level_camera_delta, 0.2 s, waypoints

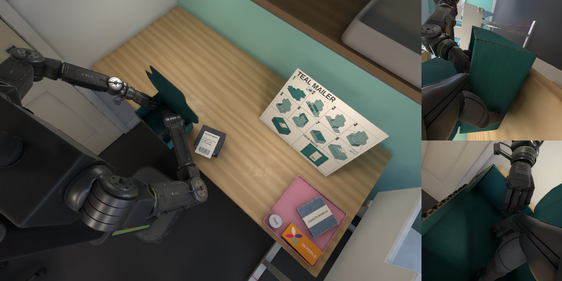R -204 923 430, 8 99 8, -62 -2 79, 77, tips 11 -5 105, 18 85 105, 3 85 105, -10 86 102, -23 85 87. L -294 912 532, 46 82 34, -73 12 68, 13, tips 12 -28 105, 18 -55 105, 3 -53 105, -11 -51 103, -23 -53 92. Base. Camera 1736, 1 94 34, 100 -1 0

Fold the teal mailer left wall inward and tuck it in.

R509498504501500500501t501499500i500499500m500500500r500500500l500500500 L500499500501500500498t500498500i500500500m500500500r500501499l500501500 B500500500
